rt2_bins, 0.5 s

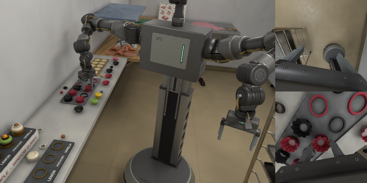R 188 -528 885, 0 0 -100, -97 26 0, 55. L 474 441 1045, 0 0 -100, 0 -100 0, 110. Base. Camera 1325 421 1644, -79 -39 -47, -47 88 6

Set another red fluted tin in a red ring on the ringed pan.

0 128 128 123 128 128 128 93 128 128 128 128 128 128 0 128 128 128
